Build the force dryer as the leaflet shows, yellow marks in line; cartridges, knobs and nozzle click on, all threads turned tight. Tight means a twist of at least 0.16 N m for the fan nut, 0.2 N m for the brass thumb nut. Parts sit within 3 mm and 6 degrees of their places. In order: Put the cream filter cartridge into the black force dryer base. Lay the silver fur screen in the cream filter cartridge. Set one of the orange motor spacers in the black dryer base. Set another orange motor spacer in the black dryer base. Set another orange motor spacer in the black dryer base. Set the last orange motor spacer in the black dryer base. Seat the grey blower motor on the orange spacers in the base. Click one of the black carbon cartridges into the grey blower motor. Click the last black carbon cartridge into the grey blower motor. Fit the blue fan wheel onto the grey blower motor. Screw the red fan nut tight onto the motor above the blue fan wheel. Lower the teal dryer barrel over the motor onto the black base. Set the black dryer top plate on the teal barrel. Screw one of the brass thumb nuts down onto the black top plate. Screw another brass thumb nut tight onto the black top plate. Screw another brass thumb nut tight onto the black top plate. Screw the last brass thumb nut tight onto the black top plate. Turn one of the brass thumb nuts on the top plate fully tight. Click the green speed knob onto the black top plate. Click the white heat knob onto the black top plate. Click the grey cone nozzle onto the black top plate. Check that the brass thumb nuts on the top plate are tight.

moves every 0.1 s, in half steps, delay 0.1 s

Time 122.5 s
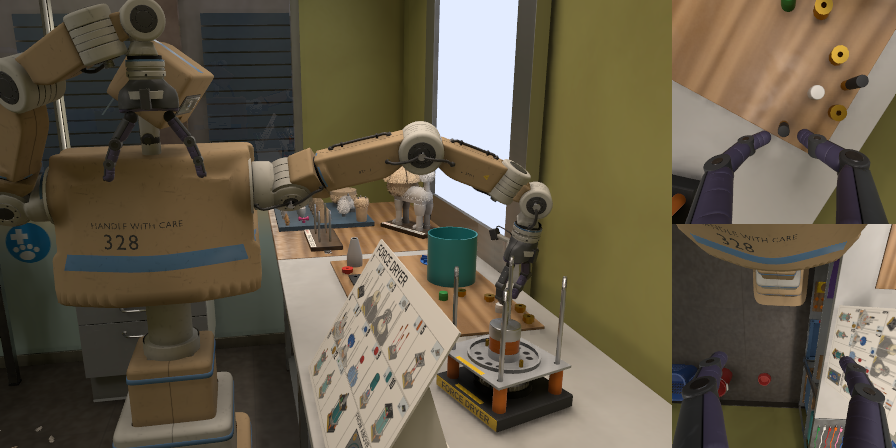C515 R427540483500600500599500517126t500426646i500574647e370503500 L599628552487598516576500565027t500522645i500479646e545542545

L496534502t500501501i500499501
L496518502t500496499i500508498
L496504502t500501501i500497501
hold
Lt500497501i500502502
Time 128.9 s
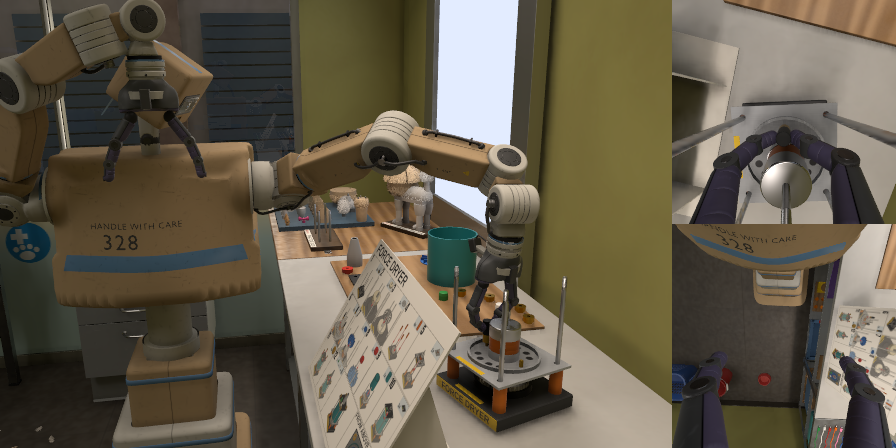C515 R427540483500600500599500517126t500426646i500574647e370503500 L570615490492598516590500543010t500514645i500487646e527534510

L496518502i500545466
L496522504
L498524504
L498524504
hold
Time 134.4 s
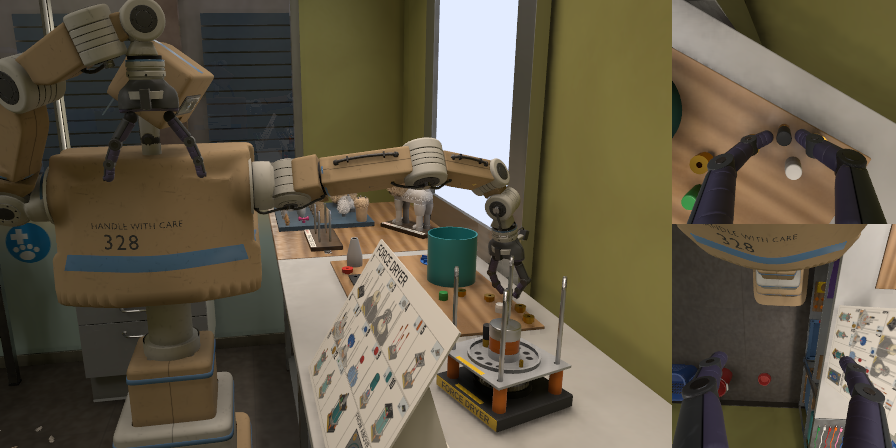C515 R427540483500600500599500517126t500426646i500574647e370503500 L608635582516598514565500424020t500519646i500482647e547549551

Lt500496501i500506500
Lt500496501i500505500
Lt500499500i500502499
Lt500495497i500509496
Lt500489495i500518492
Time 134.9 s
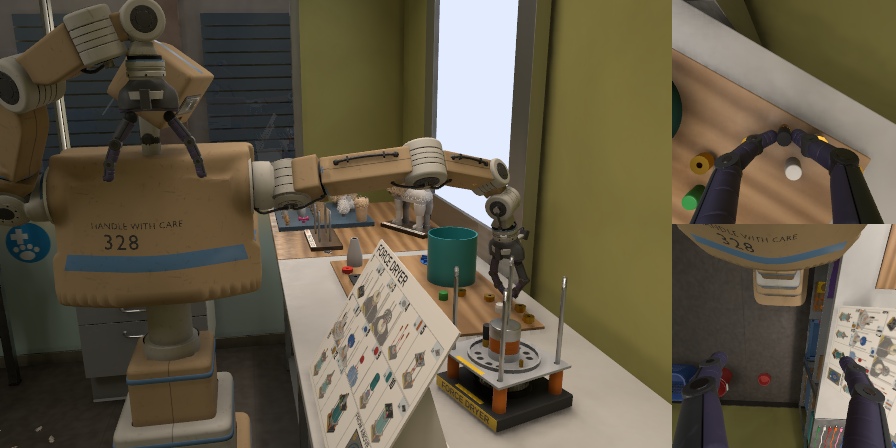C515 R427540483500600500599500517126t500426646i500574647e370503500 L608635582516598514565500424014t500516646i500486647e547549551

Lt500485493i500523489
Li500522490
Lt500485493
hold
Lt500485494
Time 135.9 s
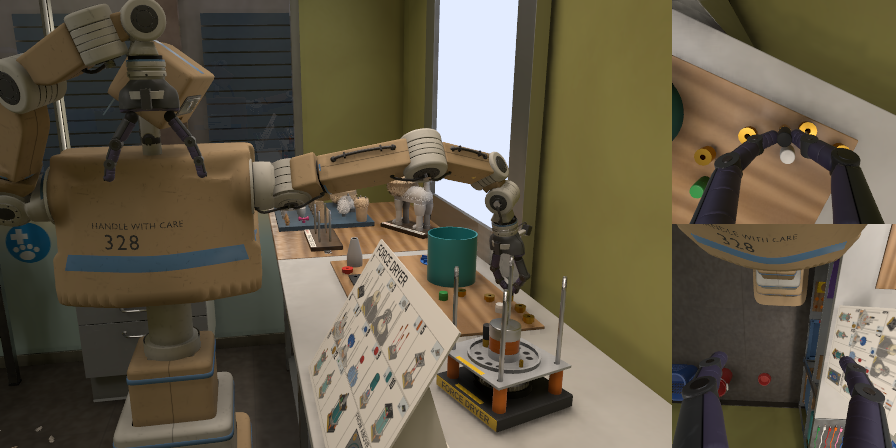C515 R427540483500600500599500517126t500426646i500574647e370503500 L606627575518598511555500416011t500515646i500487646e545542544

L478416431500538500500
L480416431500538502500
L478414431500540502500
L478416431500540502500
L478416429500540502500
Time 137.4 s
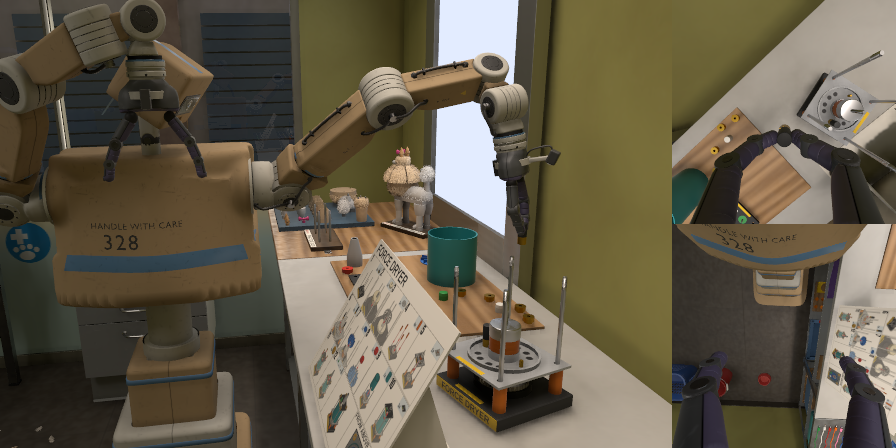C515 R427540483500600500599500517126t500426646i500574647e370503500 L590574511517598489441501419011t500515646i500487646e525514528

L471488399498556500500e508506510
L469494397498558500500e518518505
L471500397498558500500e530536499
L473514403498554500500e536554485
L473532405498552500500
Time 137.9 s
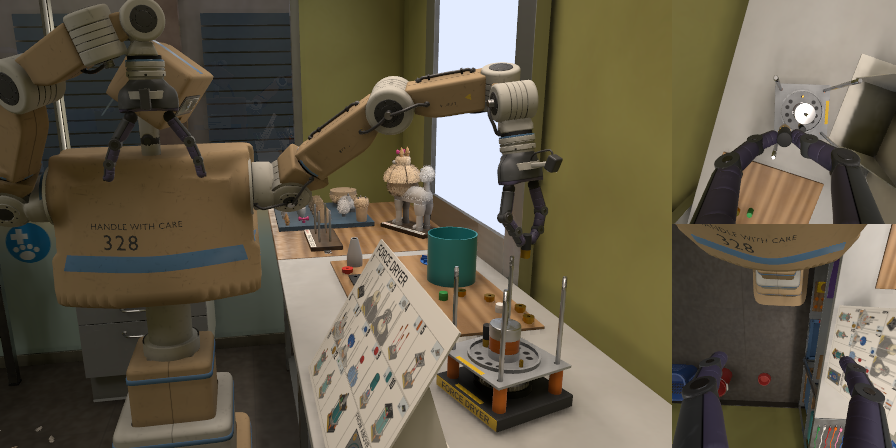C515 R427540483500600500599500517126t500426646i500574647e370503500 L583574483509598483409501459011t500515646i500487646e530520528

L478558425498542500500
L482578449498530500500
L487580472498518500500
L492572490e499530472
L494560500e491514474
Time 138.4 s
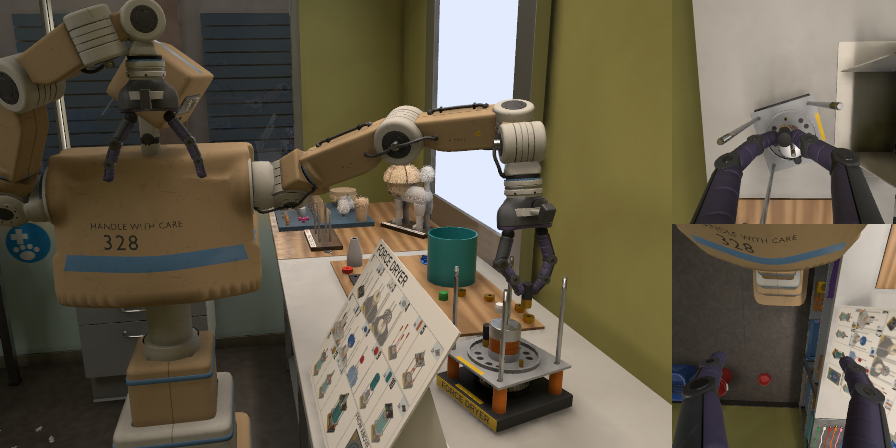C515 R427540483500600500599500517126t500426646i500574647e370503500 L580592470504598481402501482011t500515646i500487646e532531519

L494554504498500500500e487510474
L494550504e489512476
L496548504e489510478
L496550504
L496544504
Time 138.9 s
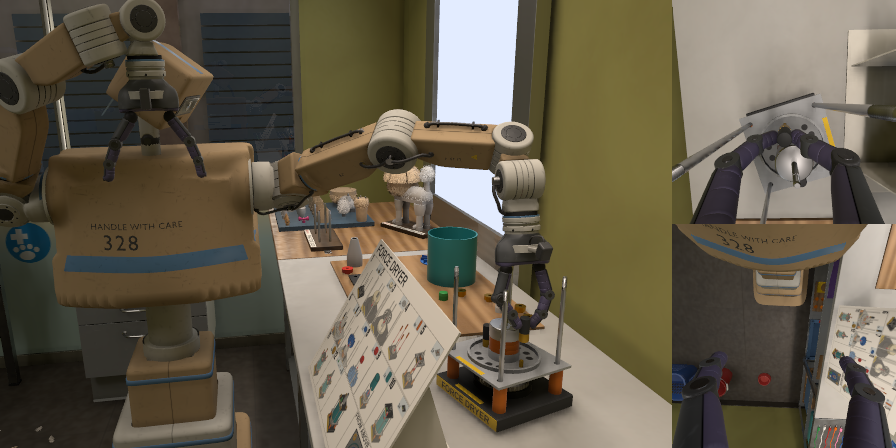C515 R427540483500600500599500517126t500426646i500574647e370503500 L580607470504598480402501482011t500515646i500487646e528533512

L496528504
hold
hold
hold
hold
L496504502
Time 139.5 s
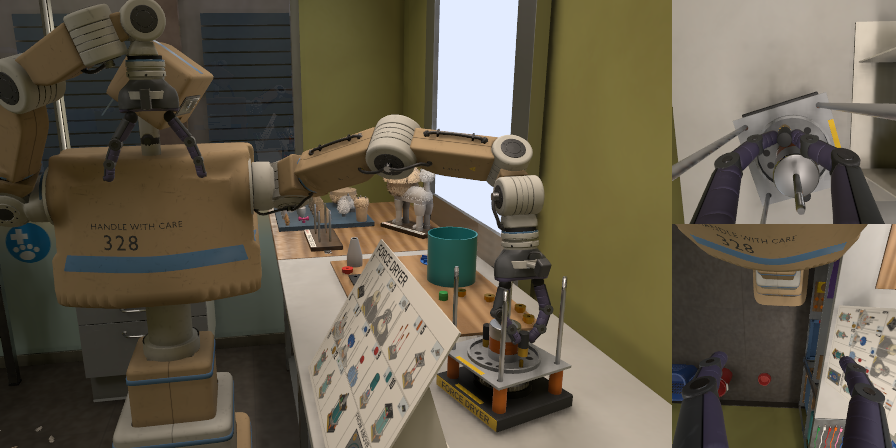C515 R427540483500600500599500517126t500426646i500574647e370503500 L580611470504598480402501482011t500515646i500487646e528535511

L496514504502500500500
L496518504
L496514504
L494506504
hold
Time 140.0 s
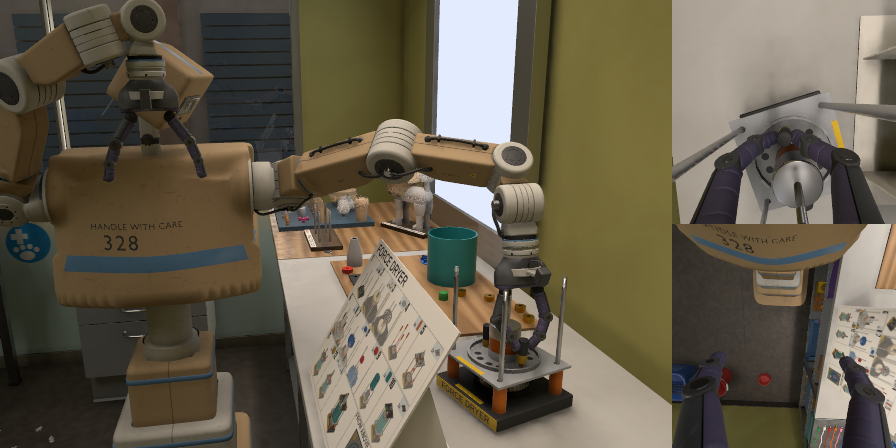C515 R427540483500600500599500517126t500426646i500574647e370503500 L580614471504598481402501482011t500515646i500487646e528537510

hold
hold
L496508502t500477488i500533481
L496514502t500467479i500545467
L496518504t500467479i500546466
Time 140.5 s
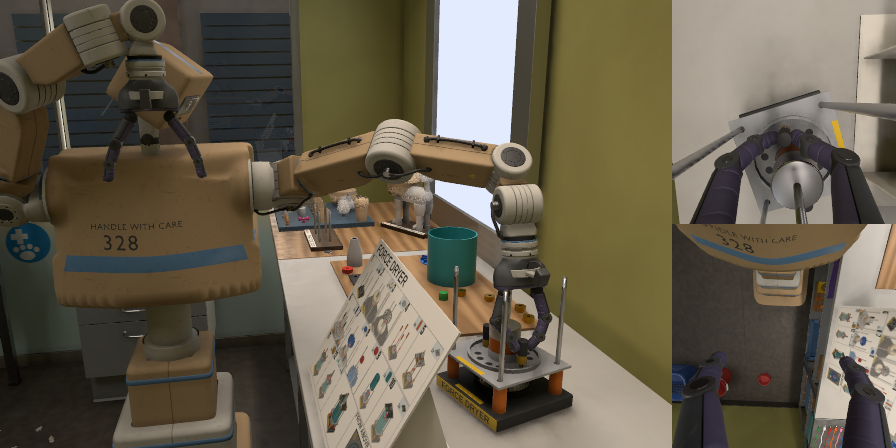C515 R427540483500600500599500517126t500426646i500574647e370503500 L580615471504598481402501482010t500514645i500487646e528538510

L496518504i500546465
L496522504
L498526504t500469481e506510502
L498522504
hold
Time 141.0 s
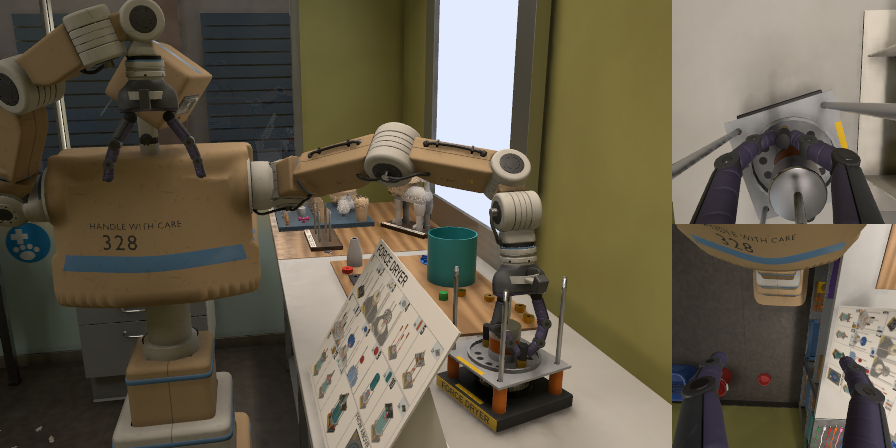C515 R427540483500600500599500517126t500426646i500574647e371504500 L580617471505598481402501482009t500513644i500487645e528538510

hold
L496508502t500476487i500538477
L496498502t500491497i500515495
L496498502t500501500i500500501
Lt500503500i500497500
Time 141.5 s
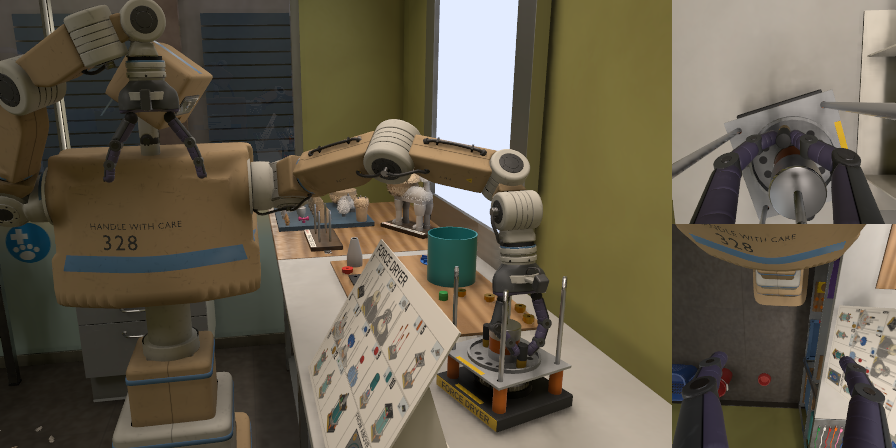C515 R428540483500600500599500517126t500426646i500574647e371504500 L580617471504598481402501482012t500514645i500486646e527537509

Lt500503500i500496500
L494494502
L494470502t500502500
L494444504t500500499i500498500e507474520
L496422504t500502500i500497500e507466528
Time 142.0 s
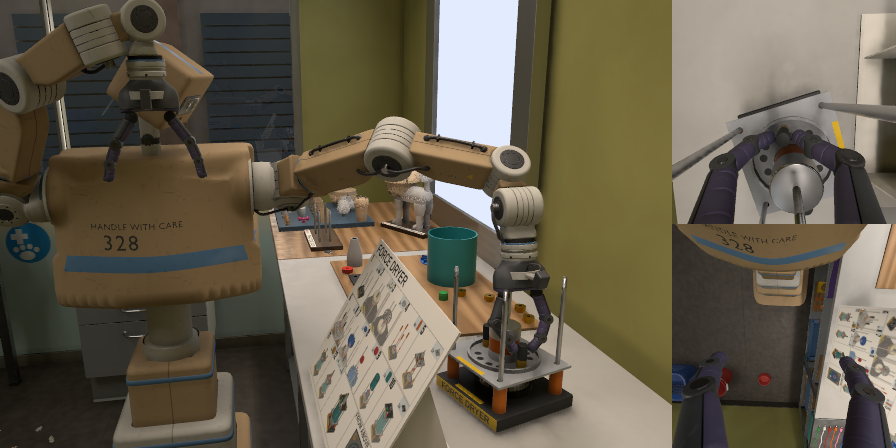C515 R427540483500600500599500517126t500426646i500574647e370503500 L580612470504598481402501482019t500518644i500482646e527534511

L496410504t500507501i500493500
L496404502t500512502i500489501
L496406502i500491500
L494406502i500494500
L494412504
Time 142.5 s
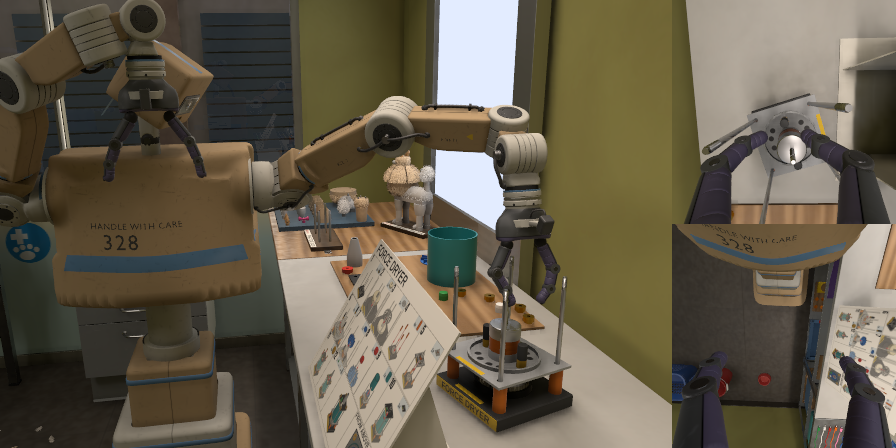C515 R427540483500600500599500517126t500426646i500574647e370503500 L580589470504598481402501482040t500529646i500472646e529525520

L494426504t500501500
L494448504
L496472502
L496488502
hold
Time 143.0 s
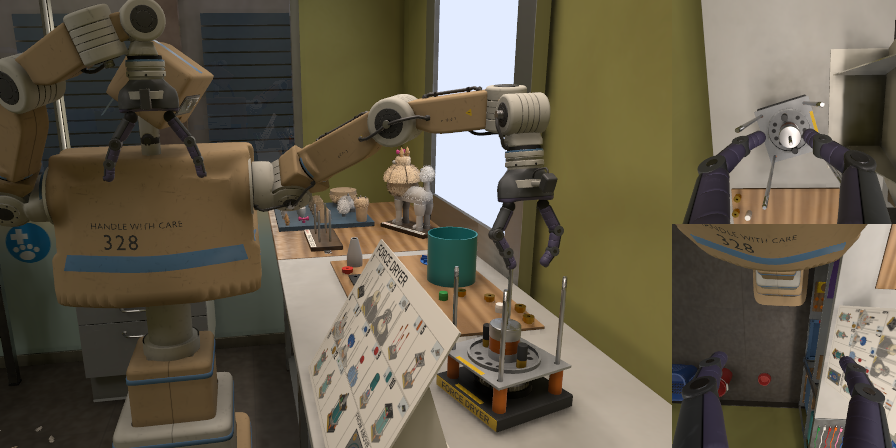C515 R427540483500600500599500517126t500426646i500574647e370503500 L580577471504598481402501482042t500530646i500471646e530524523

hold
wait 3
L494500504
hold
hold
hold
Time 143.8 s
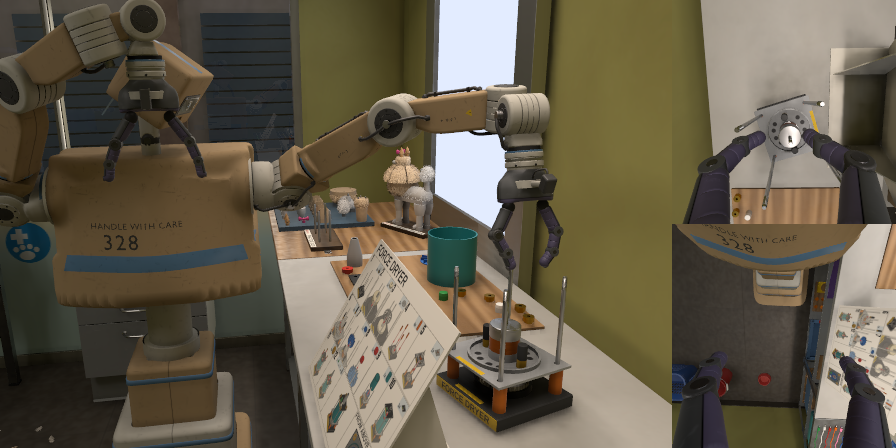C515 R427540483500600500599500517126t500426646i500574647e370503500 L579578471504598481402501482042t500530646i500471646e530524523

B497499500
B487495500
B473489500
B461483500
B452479500
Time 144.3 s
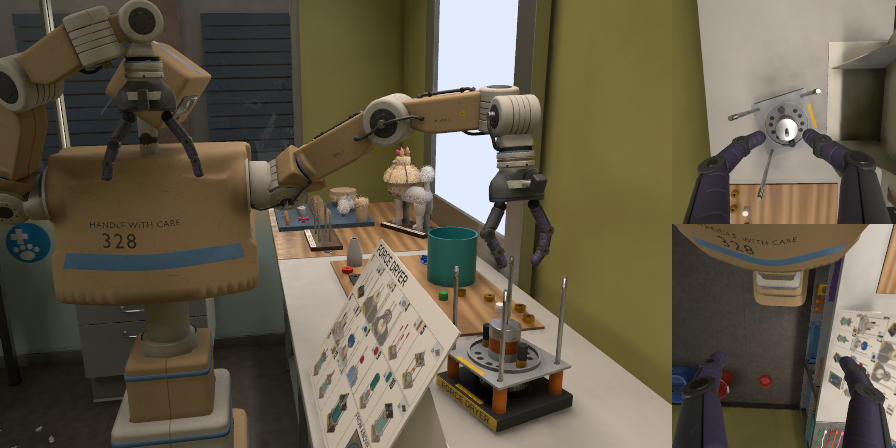C515 R422540492500600500599500517126t500426646i500574647e364502510 L574577480504598481402501482042t500530646i500471646e524523533

B446477500
B444477500
B447478501
B455482501
B466486500
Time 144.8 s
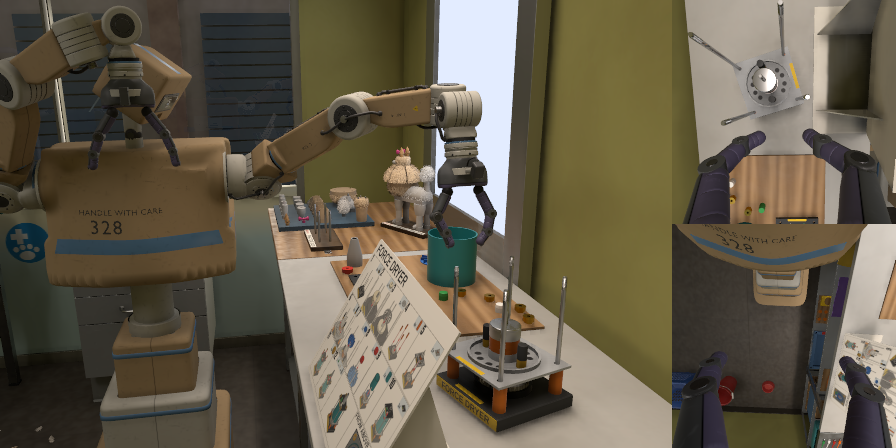C515 R406540517500600500599500517126t500426646i500574647e349503534 L558577505504598481402501482042t500530646i500471646e509524557

B481492500
hold
hold
hold
hold
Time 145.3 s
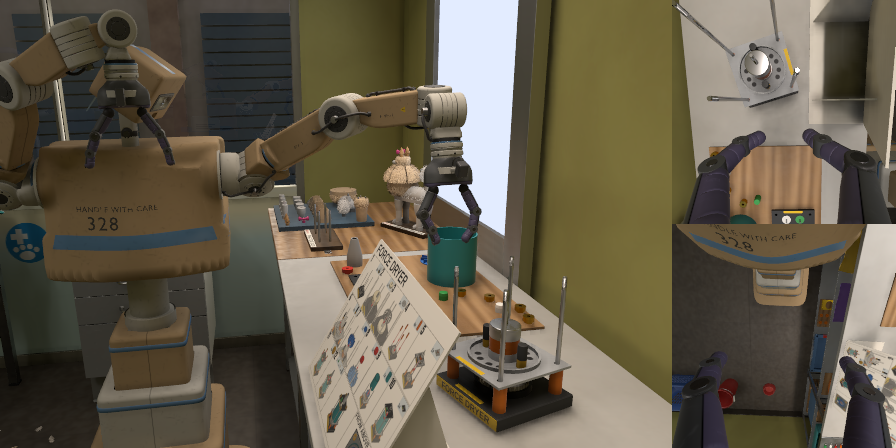C515 R404541520499600500599501517126t500426646i500574647e347504538 L556578509504598482402501482042t500530646i500471646e506524562

hold
hold
L496498502
hold
hold
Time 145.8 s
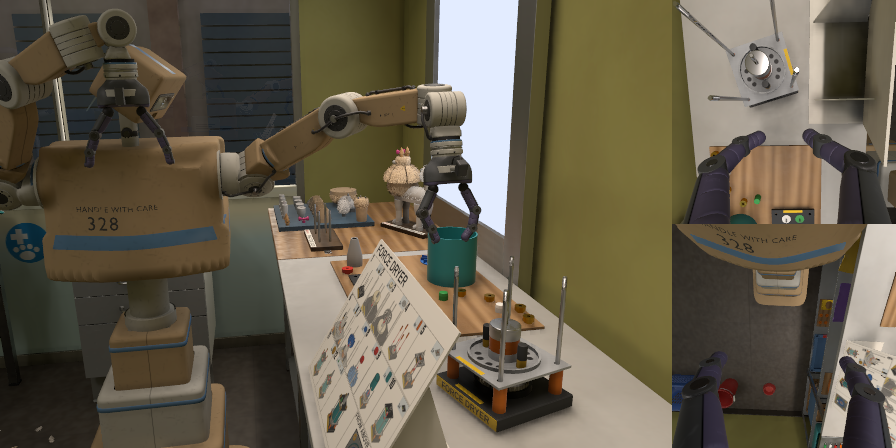C515 R403540521500600500599500517126t500426646i500574647e346503538 L556578509504598481402501482042t500530646i500471646e506524562

hold
L499496528502480500500e500498504
L502496556506460502500e500492510
L504496578508444504500e496484512
L505496586508438504500e488476510
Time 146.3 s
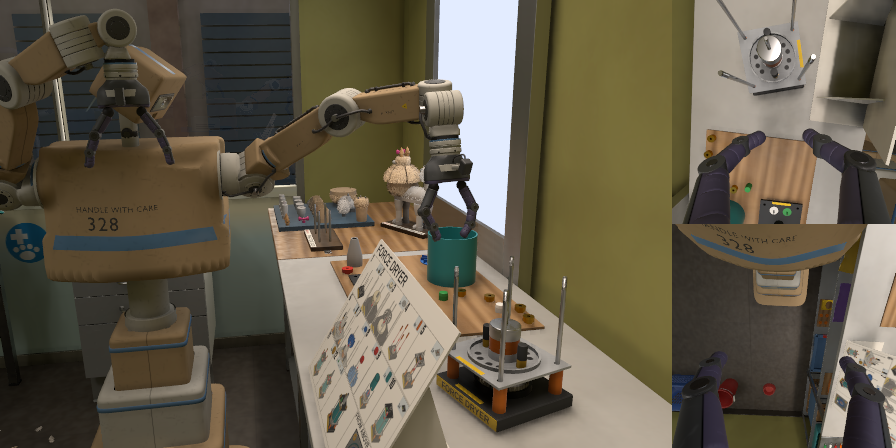C515 R403540521500600500599500517126t500426646i500574647e346503538 L557577519507599486409501458042t500530646i500471646e505521563

L507496590508434506500e484472510
L507496592508432508500
L507496594508432508500
L509498592508432508500
L509496590506432510500
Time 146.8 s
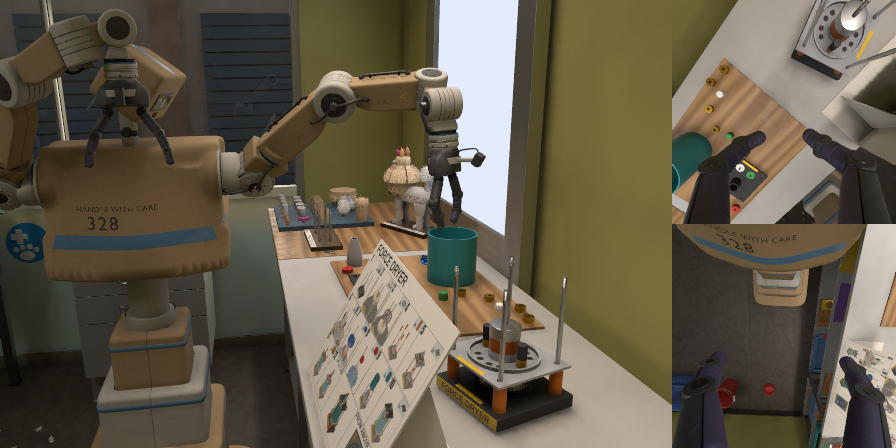C515 R403540521500600500599500517126t500426646i500574647e346503538 L560577542506600496449500414042t500530646i500471646e502513568

L509496592506432510500
L511496594504432510500
L511496594502432510500
L509500590500434510500
L509502590500434510500
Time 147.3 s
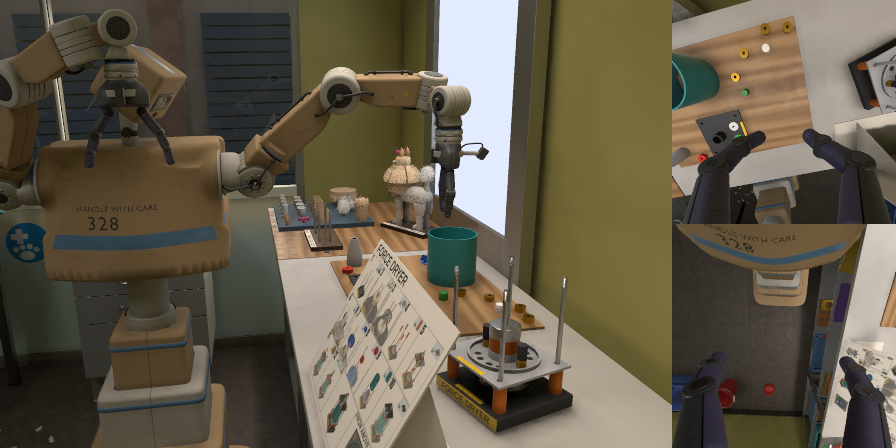C515 R403540521500600500599500517126t500426646i500574647e346503538 L563577566497600499509499400042t500530646i500471646e504511582

L509504592498432510500
L511506594498432510500
L511510592496434508500
L509512590496434506500
L509516594494432506500
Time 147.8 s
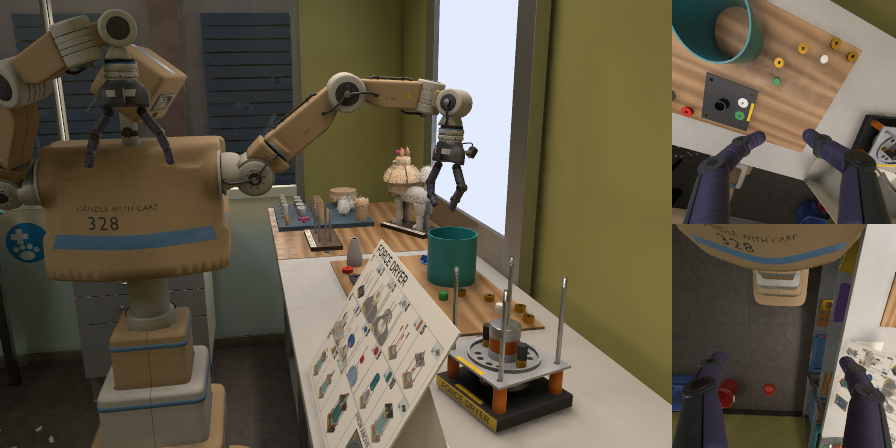C515 R403540521500600500599500517126t500426646i500574647e346503538 L566580590490599491566499425042t500530646i500471646e507513599

L509518592494434506500
L509522594492434506500
L509524592492434504500
L511528594492432502500
L509528592492432500500
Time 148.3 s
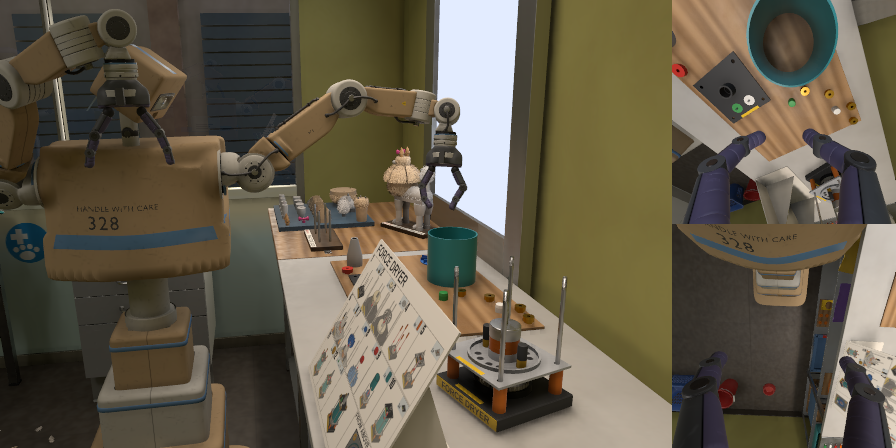C515 R403540521500600500599500517126t500426646i500574647e346503538 L570587613494597478597500476042t500530646i500471646e507519616

L509532592492432498500
L509532592492434498500
L509534594492432496500
L509534594492432496500
L509532592492432494500
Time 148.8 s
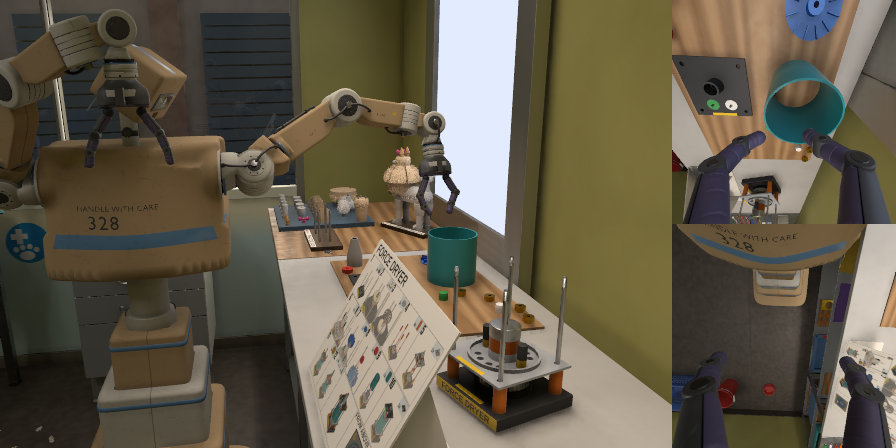C515 R403540521500600500599500517126t500426646i500574647e346503538 L573596636511595470593500536042t500530646i500471646e503526631

L509532592492432492500
L509532594494432492500
L509536592496432492500
L509550586496436492500
L506566580498440492500
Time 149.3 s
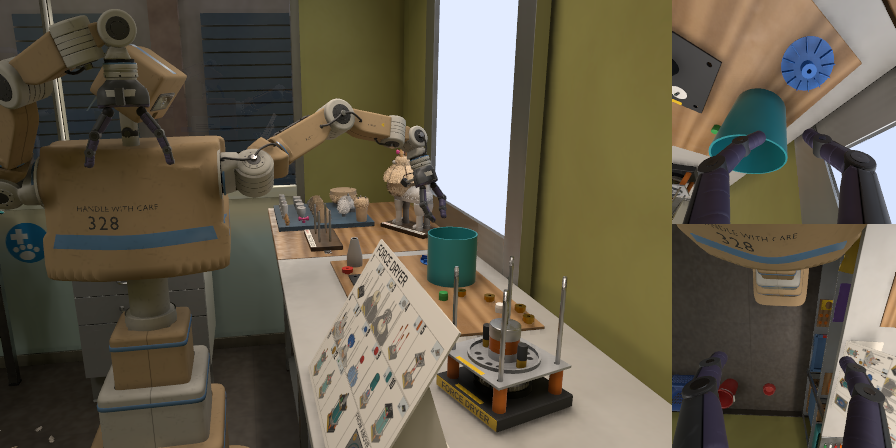C515 R403540521500600500599500517126t500426646i500574647e346503538 L576608660533591477555501583042t500530646i500471646e499534642

L506578560500456492500
L505586540502470494500
L503578520502484496500
L500560508
L498530502
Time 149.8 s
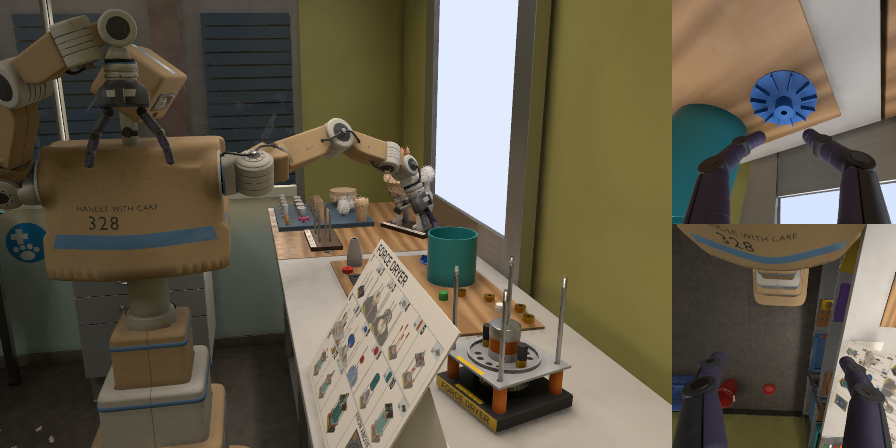C515 R403540521500600500599500517126t500426646i500574647e346503538 L577629669542590485533501594042t500530646i500471646e499548647

hold
hold
hold
hold
hold
L500496500
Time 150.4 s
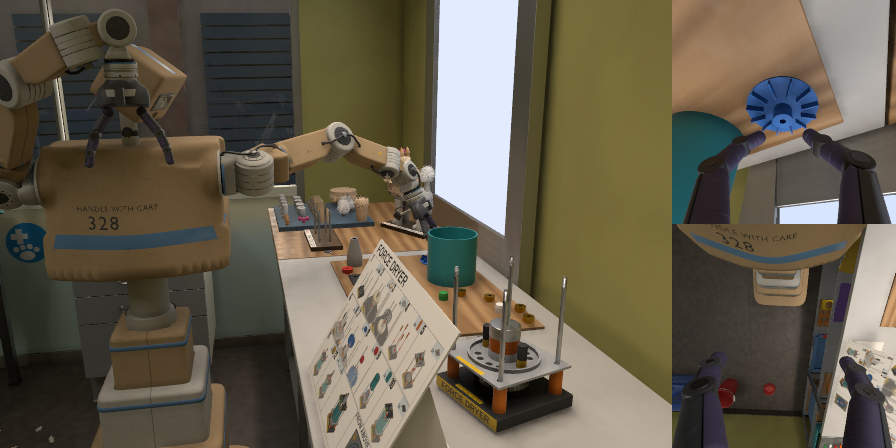C515 R403540521500600500599500517126t500426646i500574647e346503538 L577630669542590485534500594042t500530646i500471646e499548647

hold
L498496498
hold
hold
hold
L500512500t500497500i500504500
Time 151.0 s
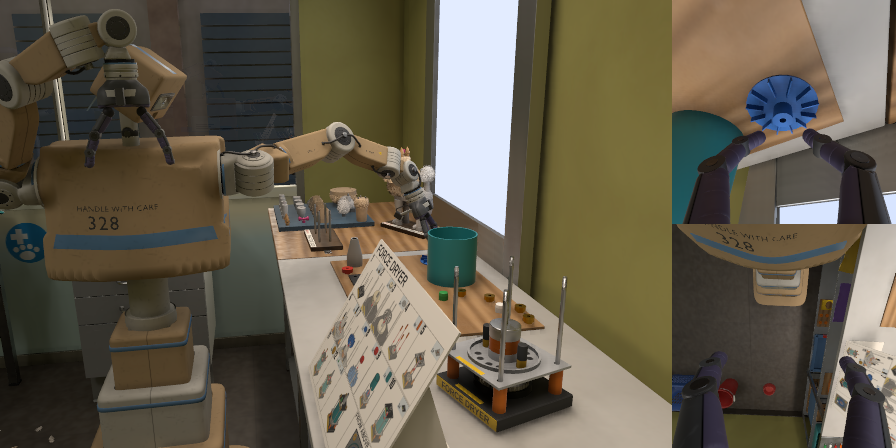C515 R403540521500600500599500517126t500426646i500574647e346503538 L578630669542590485534500594042t500530646i500471646e499548647

L500530498t500490498i500514497
L500538498t500496499i500506499
L500532498t500488497i500516495
L498518500500500500500t500504501i500494502
L496504500i500493502
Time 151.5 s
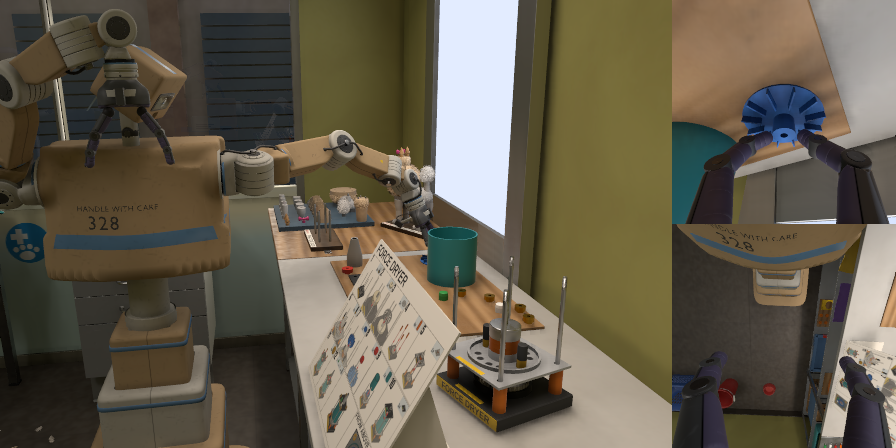C515 R403540521500600500599500517126t500426646i500574647e346503538 L578638669542590485534500594024t500522644i500481644e501555646

Lt500506502i500491503
Lt500497501i500502501
hold
Lt500495500i500505500
Lt500494500i500506500
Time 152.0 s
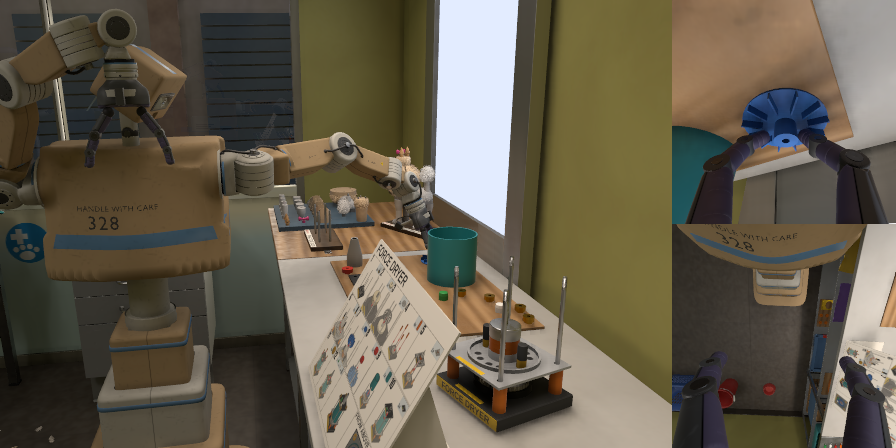C515 R403540521500600500599500517126t500426646i500574647e346503538 L578638669542590485534500594029t500523646i500478647e501555646

Lt500494500i500506500
Lt500498499i500502499
Lt500492496i500514494
Lt500484492i500526488
Lt500478490i500532484
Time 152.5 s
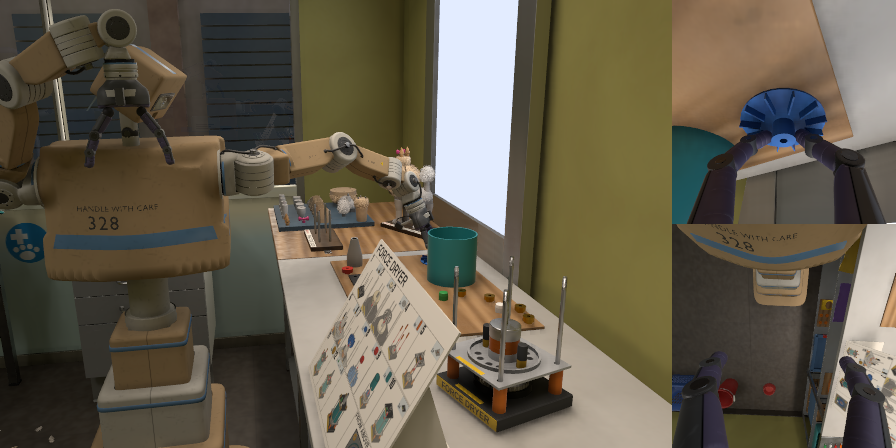C515 R403540521500600500599500517126t500426646i500574647e346503538 L578638669542590485534500594023t500520646i500480646e501555646

hold
Lt500486495i500523491
Lt500492497i500514495
hold
L496492500
L496472500t500491497
L496446500
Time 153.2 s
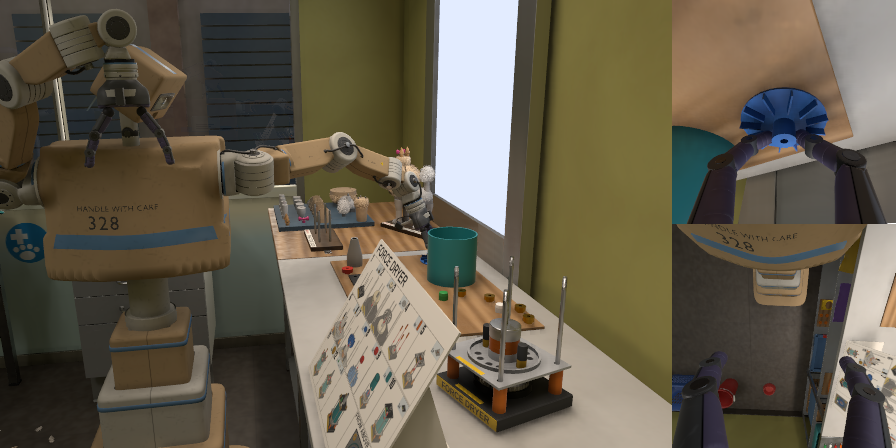C515 R403540521500600500599500517126t500426646i500574647e346503538 L578637669542590485534500594022t500520645i500481646e501554646

L496424498
L496410498t500490497i500516495
L496406500t500487496i500519493
L496412500498500500500t500485495i500522491
L496426500t500483493i500525489
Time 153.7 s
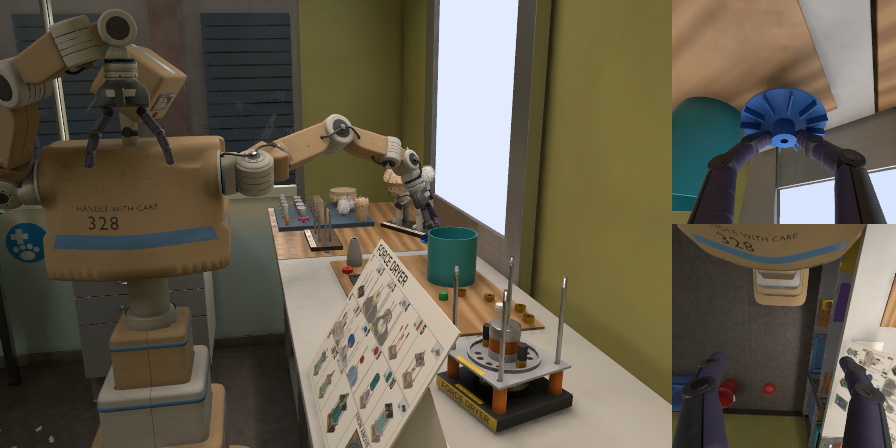C515 R403540521500600500599500517126t500426646i500574647e346503538 L578617669542590486534500594022t500520646i500481646e498539645

L498446498t500481492i500528487
L498470500t500479491i500530485
Lt500480491
hold
hold
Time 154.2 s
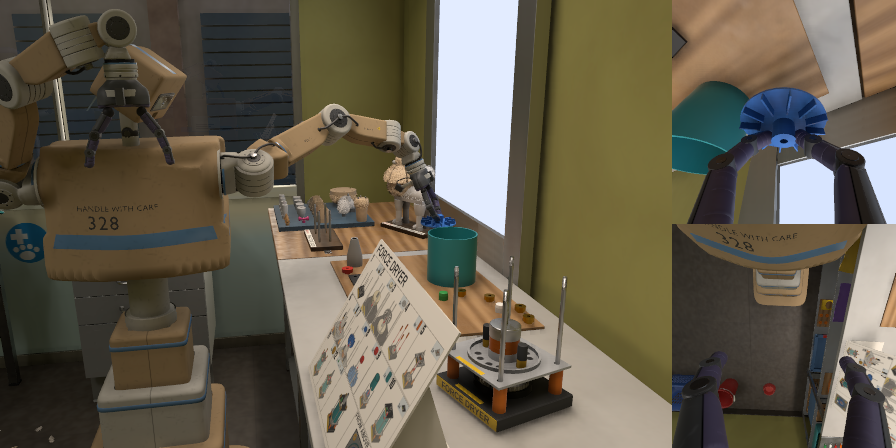C515 R403540521500600500599500517126t500426646i500574647e346503538 L578608669541590485533500594021t500519645i500481646e497536644

hold
hold
R496488502e506494502 L496486500e506502500
R496470502e506478502 L496470500e506488502
R496456502e506464502 L496456500e506472502
R496452502e506458504 L496450500e508464500
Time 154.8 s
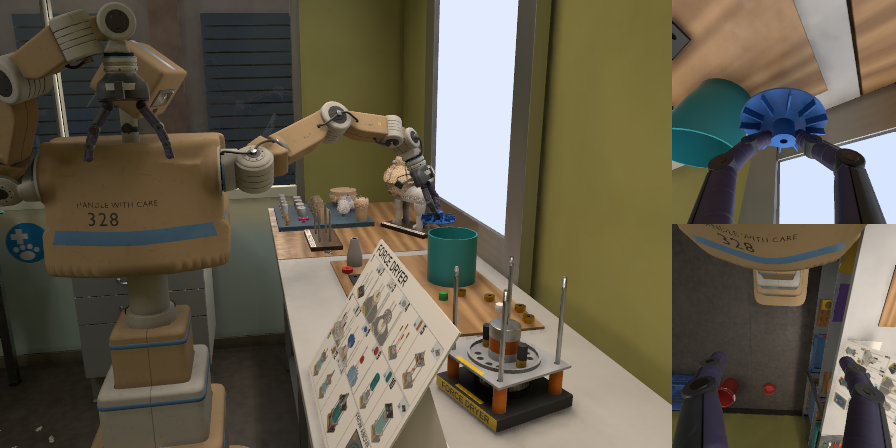C515 R403535521500600500599500517126t500426646i500574647e346499538 L578603669542590485533500594021t500519645i500481646e497533645

R496454500e504456506 L498450498e508462498
R498464500e504460506 L498462498t500483493i500527487e508470500
R498480500e504478504 L496480500t500489496i500518493
L496492500t500492498i500514495
R496500500
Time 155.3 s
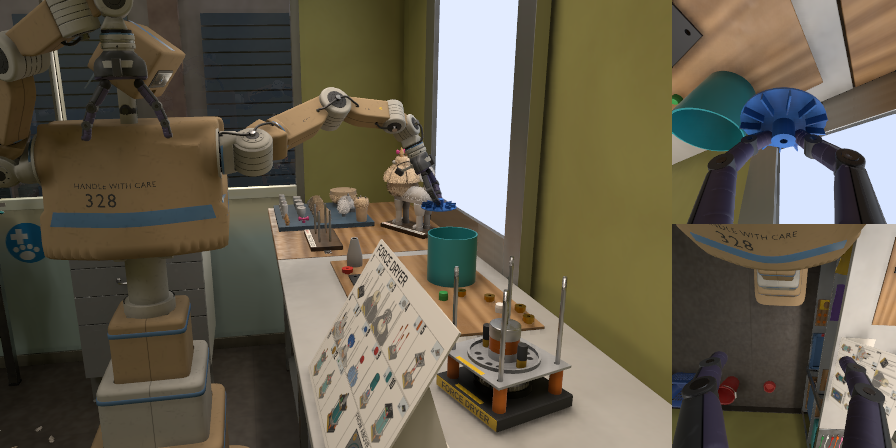C515 R403528521500600500599500517126t500426646i500574647e346491539 L578596669542590485534500594022t500519646i500481646e498526646

hold
hold
hold
B505500500
B516500500
B528500500
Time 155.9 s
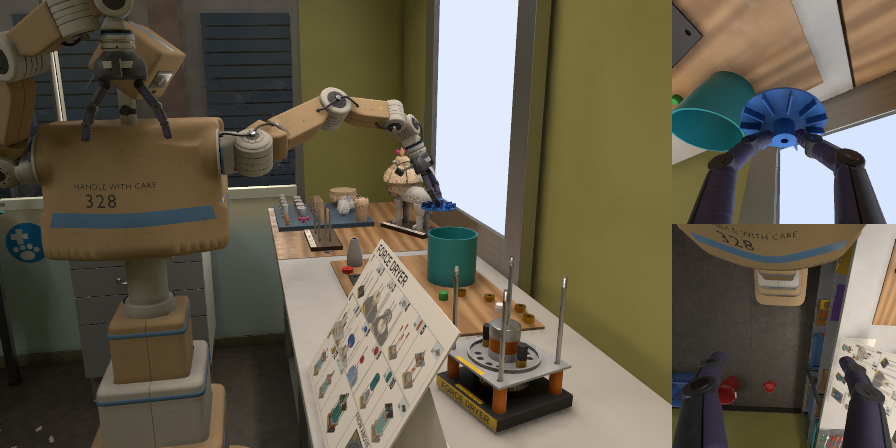C515 R404528521500600499599500517126t500426646i500574647e347491536 L578596668542590485533501594022t500520646i500481646e498526643

B538500500
B542500500
B542499500
B538499500
B530500500
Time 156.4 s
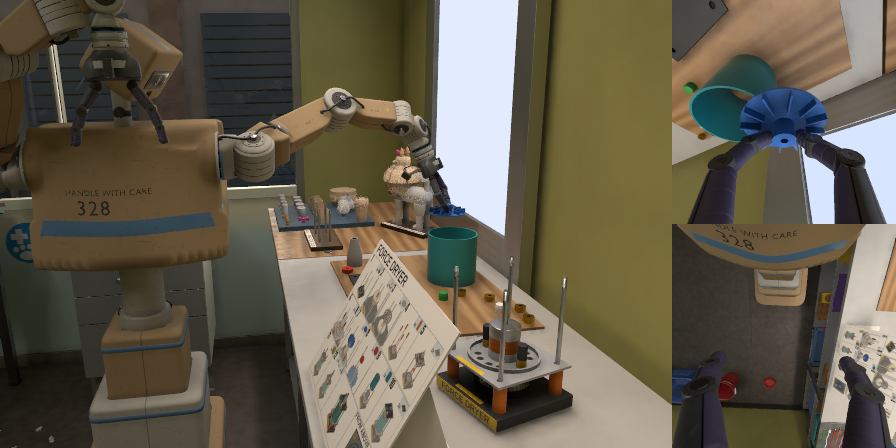C515 R407528499500600500599500517126t500426646i500574647e350491516 L582596647541590485533500594022t500520646i500481646e501526623

B519500500
hold
hold
hold
hold
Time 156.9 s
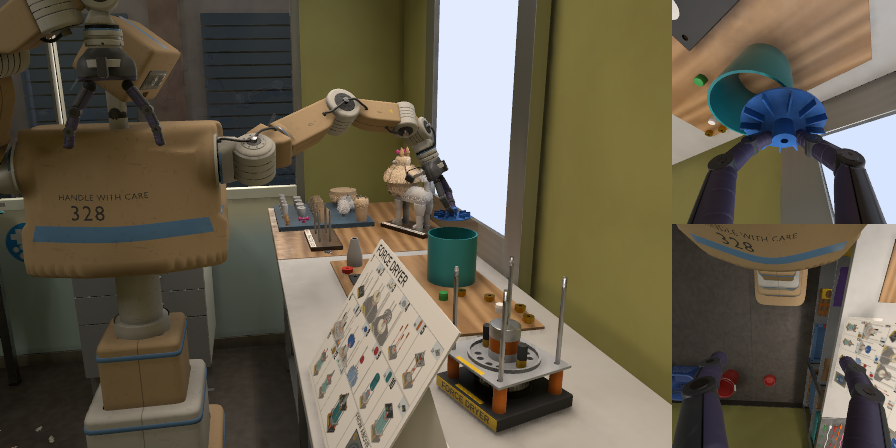C515 R408528494500600500599500517126t500426646i500574647e350490512 L582596642542590485533501594022t500520646i500481646e502526618

hold
hold
hold
hold
L497486470500502500500
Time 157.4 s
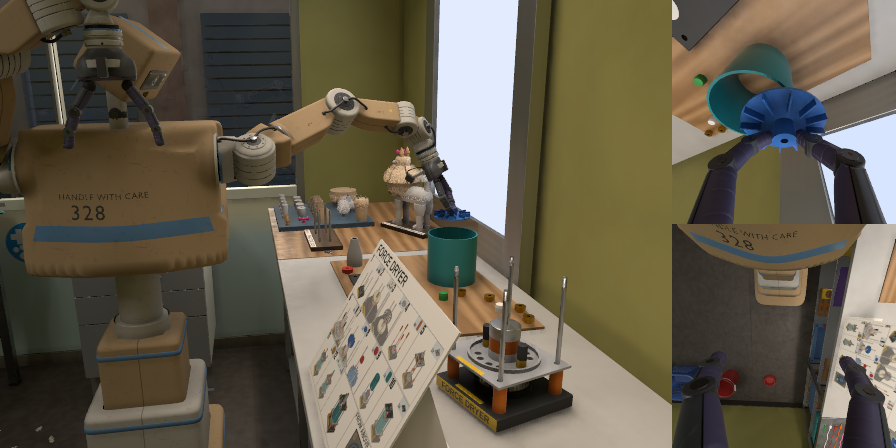C515 R408528493500600500599500517126t500426646i500574647e351491511 L582596641542590485533500594022t500520646i500481646e502526618

L498476438500506500500
L497468410500508500500
L497464400500510500500
L499462394500510500500
L499462394500510500500t500488495i500517493
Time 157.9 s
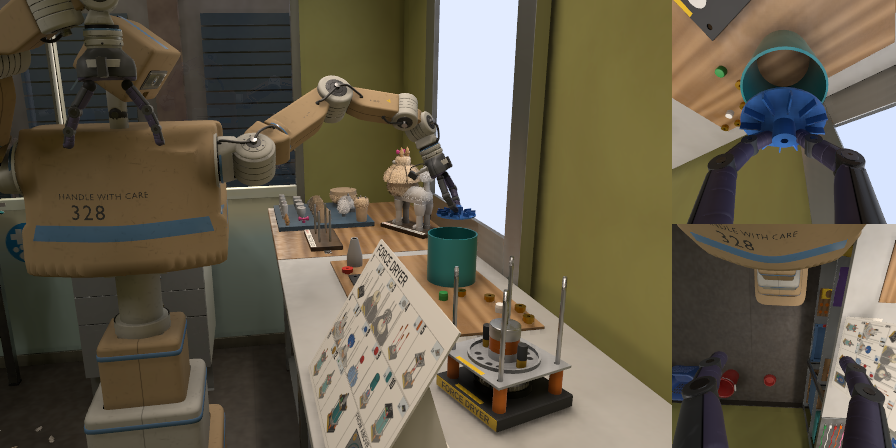C515 R408528494500600500599500517126t500426646i500574647e351491511 L583589622541590483539500592022t500520646i500481646e498514616

L499464394498512500500t500486494i500520492
L499464396498512500500t500484493i500523490
L501464398498510500500t500482492i500526488
L499462394498510500500t500481491i500529486
L497466396500510500500t500480491i500530485
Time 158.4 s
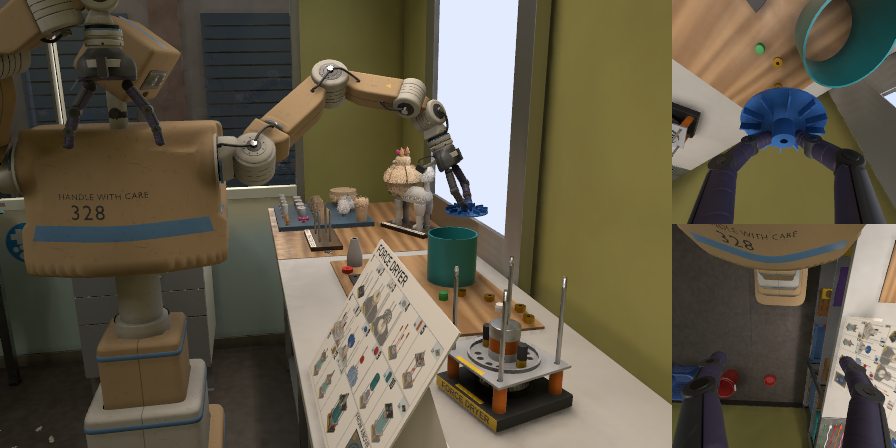C515 R408528493500600500599500517126t500426646i500574647e351491511 L583581594539590480547500588021t500519645i500481646e498506609

L497468394500512498500
L495472394498512500500
L495474396498510500500
L493478394498510500500
L491480392498512498500
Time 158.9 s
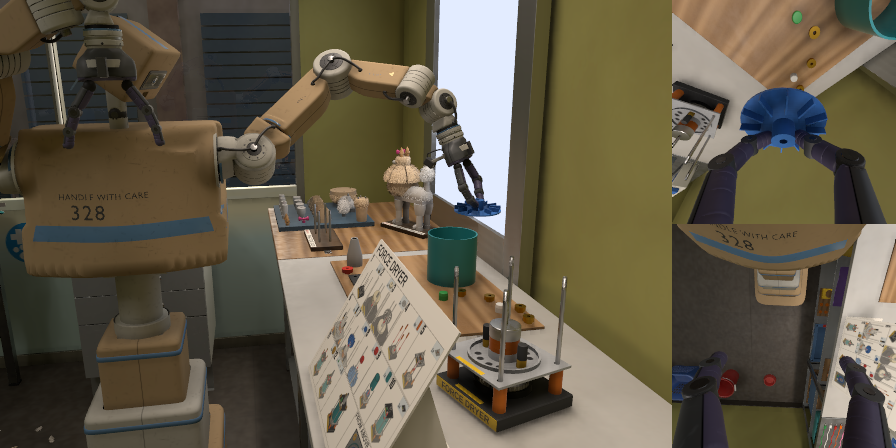C515 R408528493500600500599500517126t500426646i500574647e351491512 L583574566537590477555499583021t500518645i500481646e502502598

L491484392498512500500
L489486392500510500500
L489488392500510500500e522492435
L487490390498512498500
L485494390498512498500
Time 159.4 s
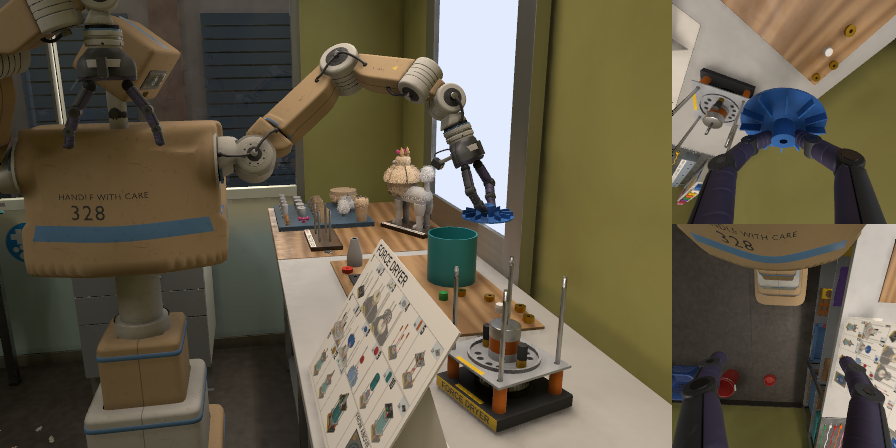C515 R408528493500600500599500517126t500426646i500574647e351491512 L581571537534590473563499578021t500518645i500481646e507499584

L485496394498510500500
L485496394500510500500
L485496392500510500500
L485498394498510498500
L485500394498512498500
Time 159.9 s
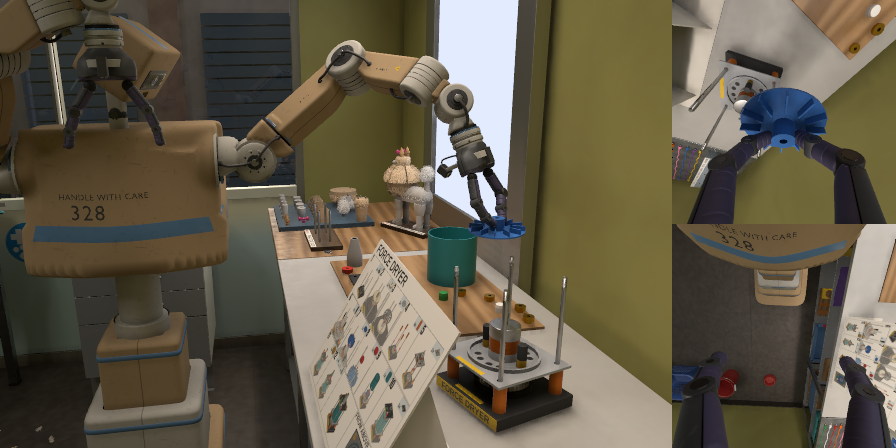C515 R408528493500600500599500517126t500426646i500574647e351491512 L577571508532590471570498572021t500518645i500481646e511500564

L485512396498512500500
L485530402498510500500
L488556422498508498500
L493574450498506498500
L495572476
